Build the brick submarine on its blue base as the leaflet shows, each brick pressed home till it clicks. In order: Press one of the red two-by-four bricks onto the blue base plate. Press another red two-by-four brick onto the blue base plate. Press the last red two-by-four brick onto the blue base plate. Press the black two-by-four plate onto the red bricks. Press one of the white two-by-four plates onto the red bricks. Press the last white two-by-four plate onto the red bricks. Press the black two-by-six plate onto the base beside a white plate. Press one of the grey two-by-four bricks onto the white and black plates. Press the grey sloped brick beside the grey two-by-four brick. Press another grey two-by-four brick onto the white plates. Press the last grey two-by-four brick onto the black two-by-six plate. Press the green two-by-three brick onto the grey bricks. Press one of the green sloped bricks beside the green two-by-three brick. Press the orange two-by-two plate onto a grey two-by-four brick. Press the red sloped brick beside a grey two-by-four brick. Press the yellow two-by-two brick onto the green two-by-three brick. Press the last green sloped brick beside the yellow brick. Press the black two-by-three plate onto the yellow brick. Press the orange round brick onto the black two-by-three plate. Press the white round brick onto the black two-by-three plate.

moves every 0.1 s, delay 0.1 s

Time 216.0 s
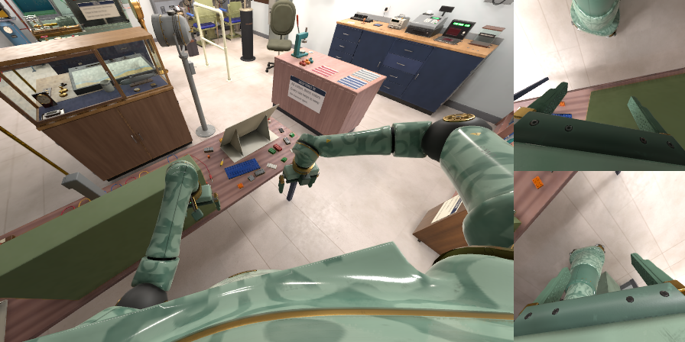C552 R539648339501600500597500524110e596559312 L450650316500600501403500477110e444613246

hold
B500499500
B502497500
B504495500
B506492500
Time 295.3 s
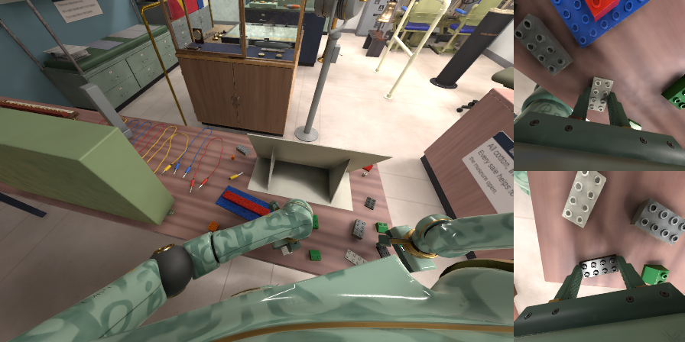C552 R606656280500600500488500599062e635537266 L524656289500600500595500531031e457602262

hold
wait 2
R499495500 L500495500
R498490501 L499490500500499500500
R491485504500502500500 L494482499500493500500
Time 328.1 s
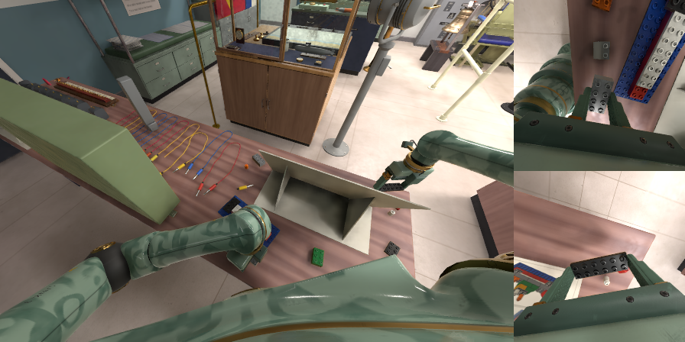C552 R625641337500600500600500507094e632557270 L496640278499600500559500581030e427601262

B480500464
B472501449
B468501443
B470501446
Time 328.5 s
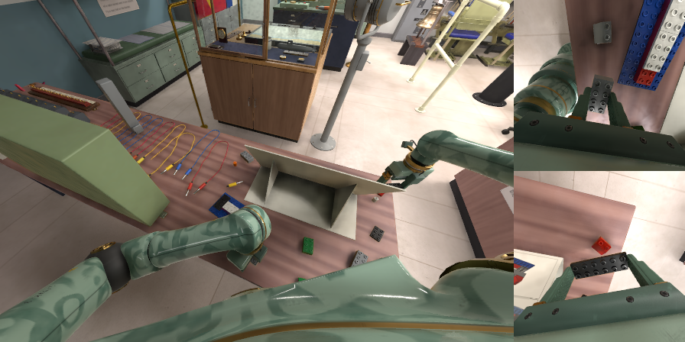C552 R625641337500600500600500507094e633557266 L496640278499600500559500581030e428601262

B476501456
B485501473
B494500487
B495497484
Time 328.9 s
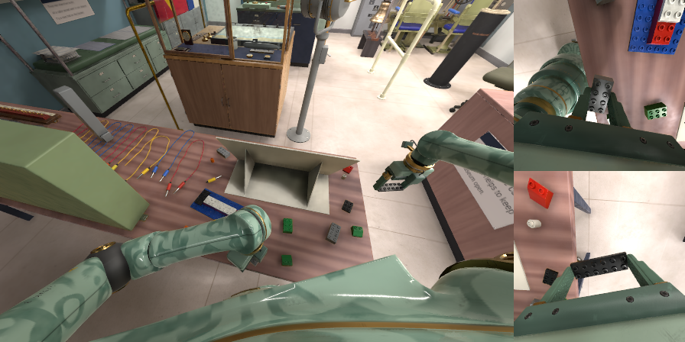C552 R625640337500600500600500507094e632556271 L496640278499600501559500581030e427601263

B490493468
B484490452
B481489444
B481489444
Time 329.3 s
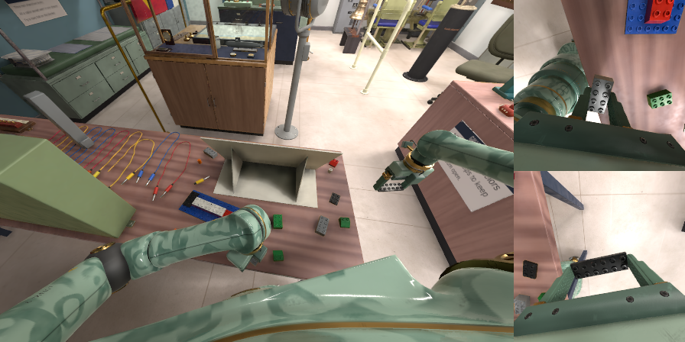C552 R626641337500600500600500507094e632557270 L496640278500600500559500581030e427601262

L498500501 B485491453
B490494469
B496498487
hold
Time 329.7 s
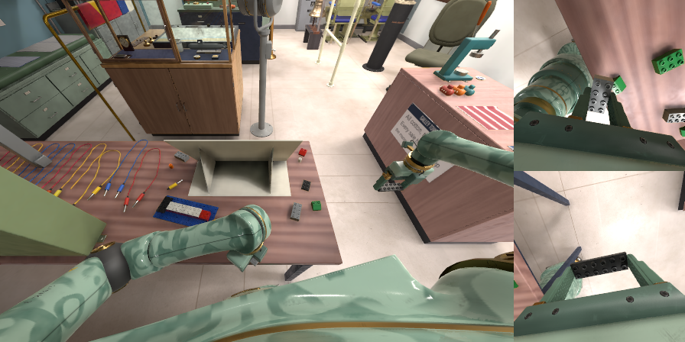C552 R625641337500600500600500507094e631556271 L496640278499600500559500581030e426601263

hold
hold
hold
hold
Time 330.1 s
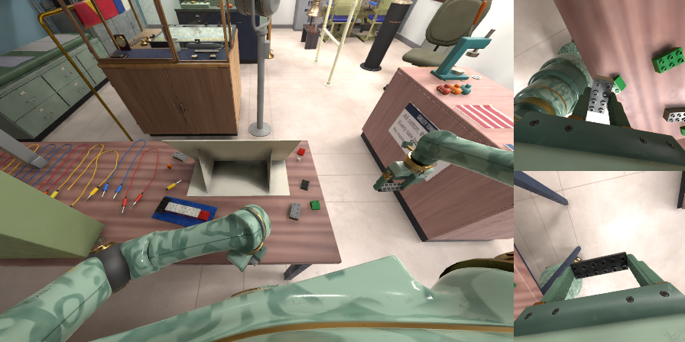C552 R626640337500600500600500507094e632556271 L496640278500600500559500581030e427601262

hold
R498499500500499500500 L498500501
R490500498500496500500 L491499504500498500500
R479500497500492500500 L482498507500495500500
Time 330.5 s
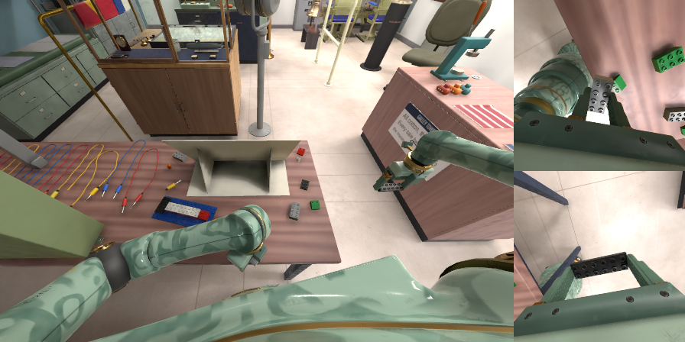C552 R625641337500600500600500508094e632556271 L495640279499600500558500581030e425601262

R468500496500490500500 L472496512500494500500
R459500495500490500500 L464496516500494500500
R452500493500490500500 L459495519500494500500e468493491
R449500493500490500500 L455495520500494500500e467492489
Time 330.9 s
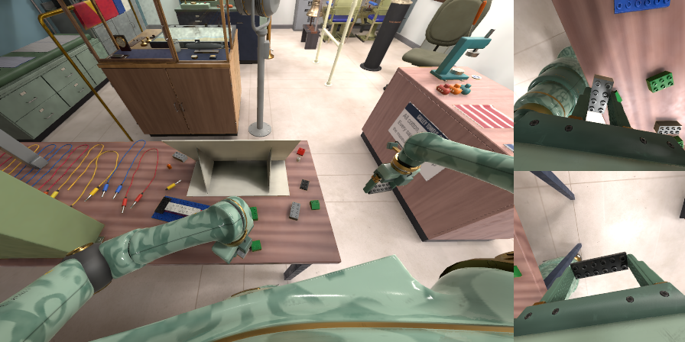C552 R610641335501600500597499522094e631559271 L482639284500600500551500586030e413598260

R448500493500490500500 L454494520500494500500e468490489
R447500493500490501500 L454494521500494500500e471489489
R447500493500490501500 L454494521500494501500e473488489
R448500493499490500500 L454494521500494501500
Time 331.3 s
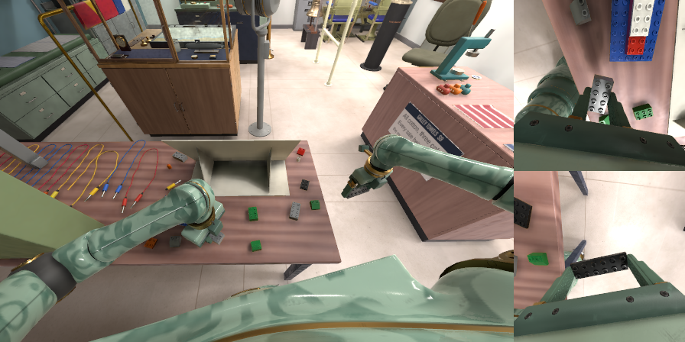C552 R587641331500600500593500537094e626568275 L462636293500600500543500590030e400593255

R447499493500490500500 L455494521500494500500
R447499493500490500500 L455494520500494500500
R448500493500490501500 L455494520501494500500
R448500493500490501500 L454495521501494500500e486492491
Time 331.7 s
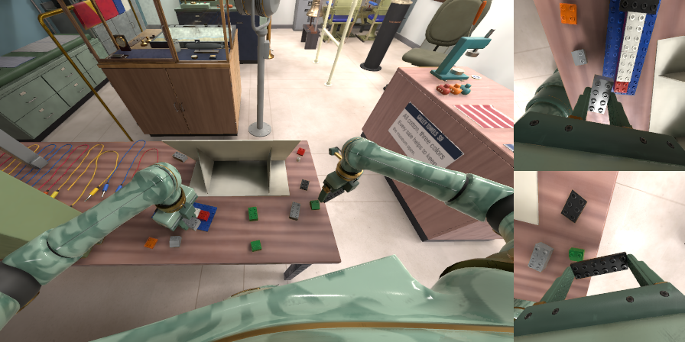C552 R567641329501600500587499549094e619576280 L445634301500600499536501593030e393589251

R447500493500490500500 L454496521500494501500
R447499493500490500500 L455498520500494501500
R448499493500490500500 L461500517501494500500
R448500492500490501500e460518517 L470502513501495500500
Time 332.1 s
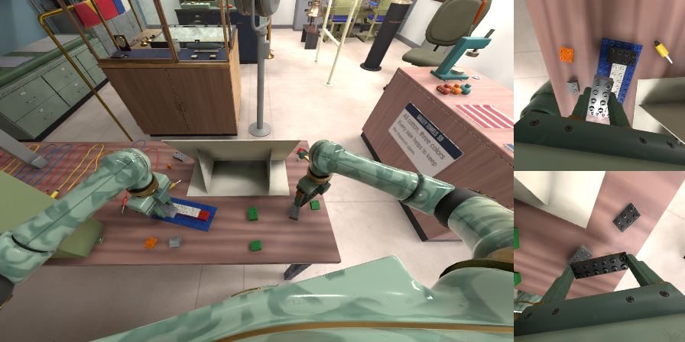C552 R544641326500600500578500562094e606586289 L424633310500600499527501596030e387585248

R447500492500490501500e457517515 L480503508500496501500
R447499493500490500500e456512515 L488503505500497501500
R448499493500490500500e455509514 L495502503501498500500
R448500493500490501500e454508511
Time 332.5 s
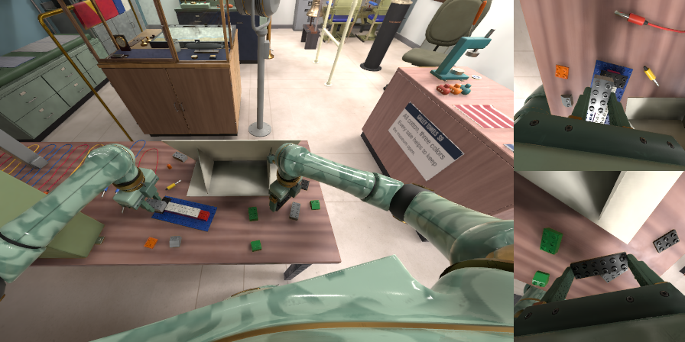C552 R518641322501600500567500574094e582593297 L414634315500600500521500598030e386584248

R448500493500490501500e453506509
R448500493500490500500e452504507
R448501492500490500500e451502504
R448501493501490501500e451500501
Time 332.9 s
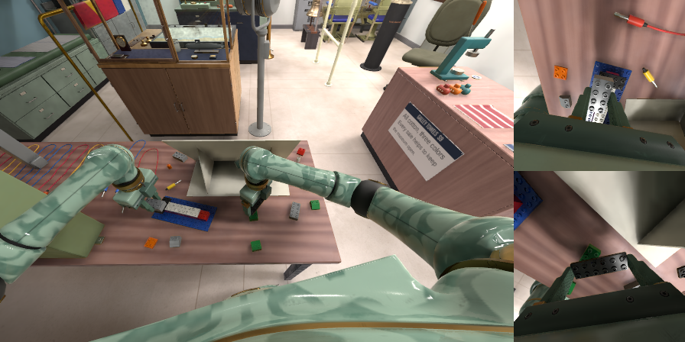C552 R498641319501600499556500583094e566595300 L414634315500600500520500598030e386584248

R447501493501490501500e451498498
R448501493500490501500e450495495
R448503492500490501500
R449504493501490501500
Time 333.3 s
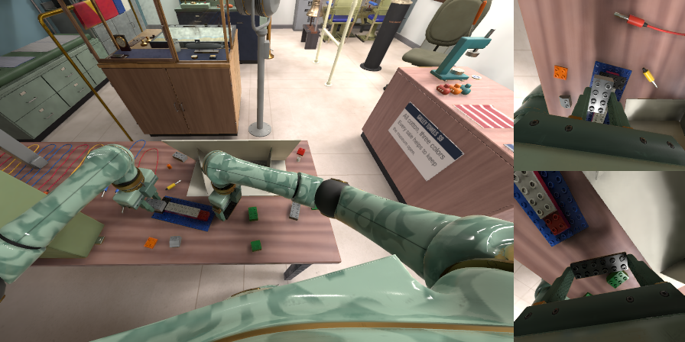C552 R475642316501600499543500590094e544594299 L414634315500600500520500598030e386584248

R457505494501490501500
R466506495500490501500
R478506497500492501500
R487505499501495501500
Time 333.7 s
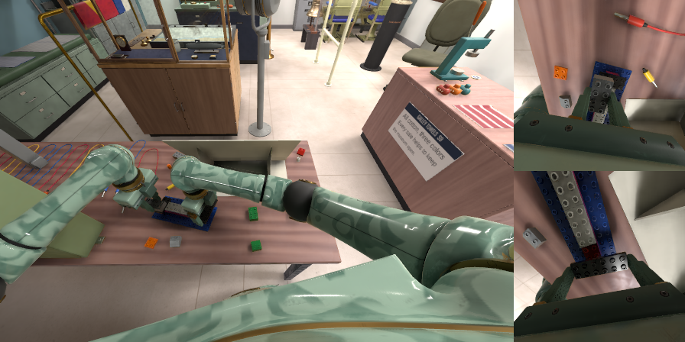C552 R456645313501600500528500596094e525589295 L414634315500600500520500598030e386584248

R494504500500497501500
R499504500
hold
hold
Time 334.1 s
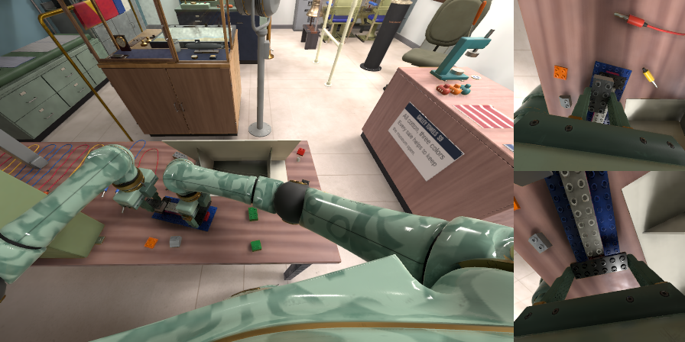C552 R452647313500600500523500597094e521587293 L414634315500600500520500598030e386584248

hold
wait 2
R501502498
R501504497501499500500
R500504498
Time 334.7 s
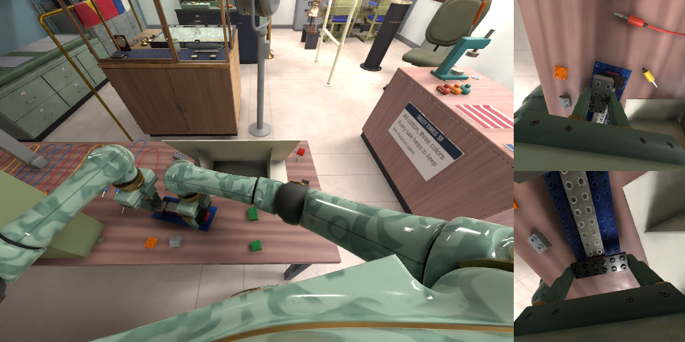C552 R452648313500600500523500597094e522588293 L414634315500600500520500598030e386584248

R499503499
hold
R500501500
R500501500
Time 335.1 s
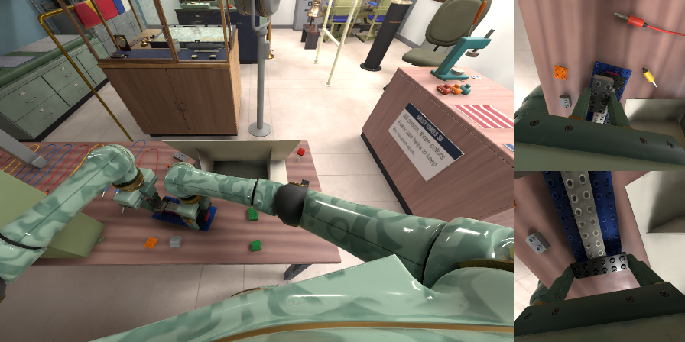C552 R452649312500600500522499597094e521588292 L414634315500600500520500598030e386584248

R500502499
R500504499
R501506499
R501509499
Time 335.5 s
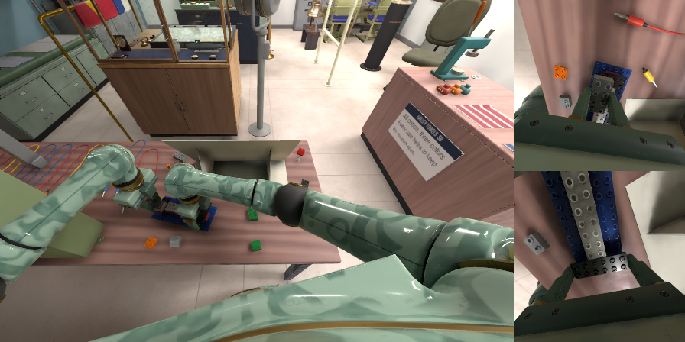C552 R452650313500600501522499598094e521588292 L414634315500600500520500598030e386584248

R501509499
R501509499
hold
R501506499
R501503499
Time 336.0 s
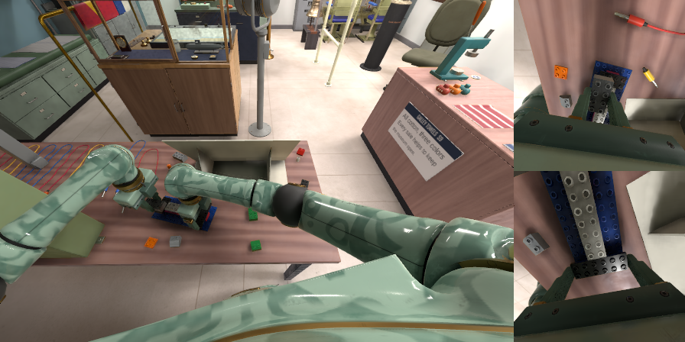C552 R452650313500600500522500598094e520588292 L414634315500600501520500598030e386584248

R501502499
hold
hold
R500499500
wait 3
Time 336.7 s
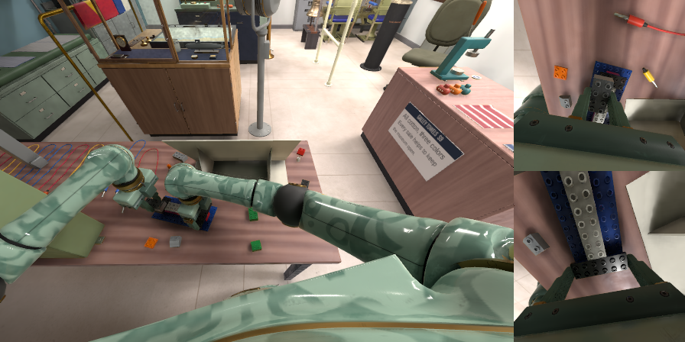C552 R452650313500600500522500598094e521588292 L414634315500600500520500598030e386584248

R500500499500500500514
hold
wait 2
R501499500
R501495500
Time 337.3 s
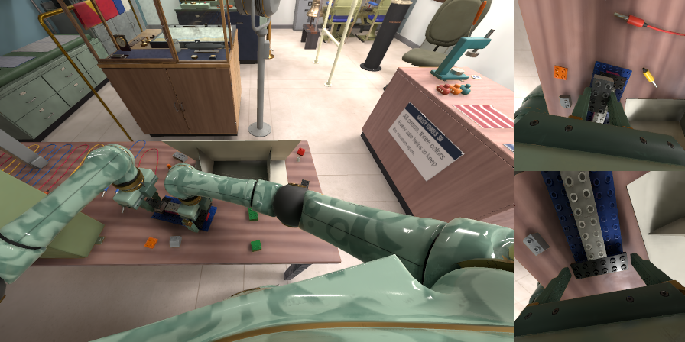C552 R452650312500600500522500598108e521588292 L414634315500600500520500598030e386584248

R501490500
R508488500500495500500
R518488500500487500460
R530490501500482500460 L504503503
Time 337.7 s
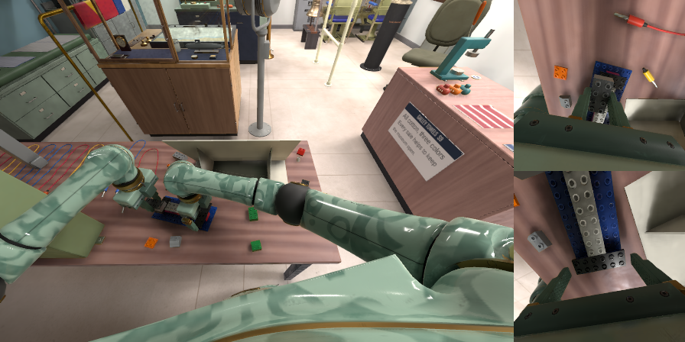C552 R453647313500600501519499598108e523589293 L415634315500600500520500598030e386584248

R537492502500481500460 L509507507500501500500
R541495503500482499481 L512510511500502500500
R542497503499482499500 L514513513500502500500
R542498502499481499500 L511513510
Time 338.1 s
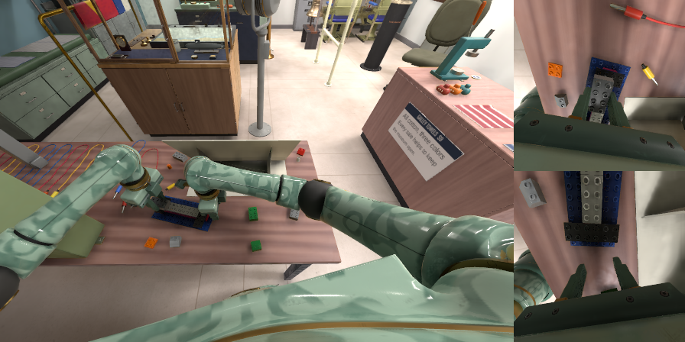C552 R468643314500600501492499600049e539593298 L417637318500600500522500598030e390586250

R542499502500481500500 L506510505
R542499502500481500500 L502507501500501500500
R543500502500481499500 L501505500
R542501502500481499500 L500503499
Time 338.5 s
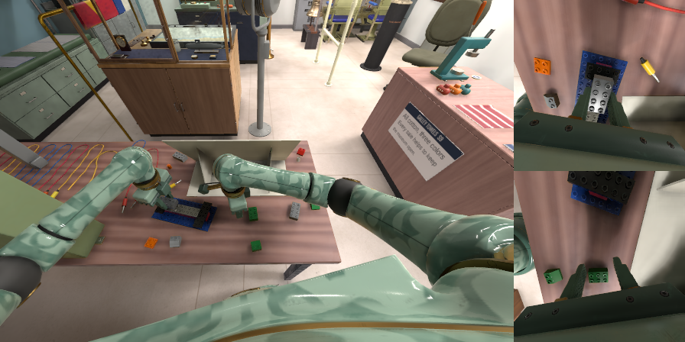C552 R488642315499600501461499592049e561594301 L420642321500600500523500597030e394588253

R542501502500482499500 L500501499
R542501503500482499500e538499493
R542502502499482499500e537499490
R541503502500482500500
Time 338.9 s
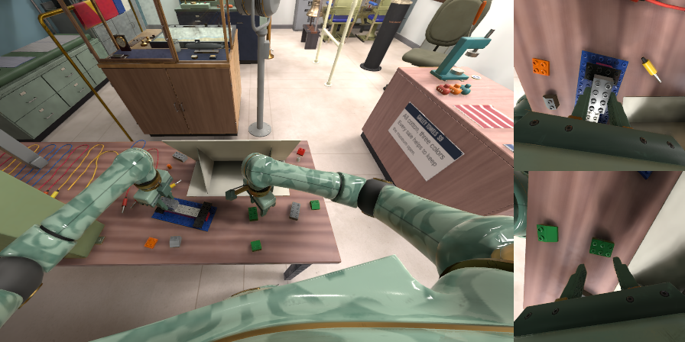C552 R507643316500600501437500578049e579594298 L420643321500600500523500597030e394589253

R541504502500481500500
R541504503500481499500
R541505503500482499500
R536506502500482500500
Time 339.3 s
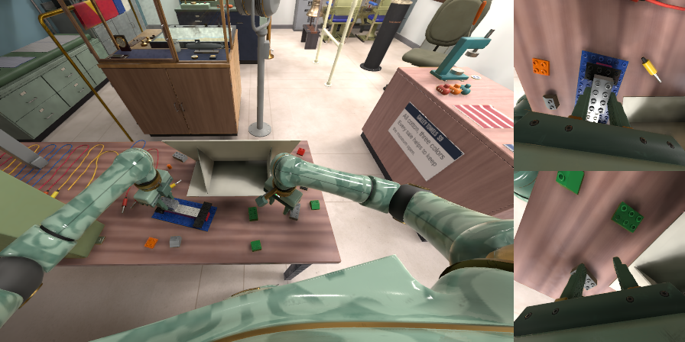C552 R522644317500600501420500560049e591592294 L420643321500600500523500597030e394589253

R530506501500481500500
R520506501500484500500
R512505501500488499500
R506503501500493499500
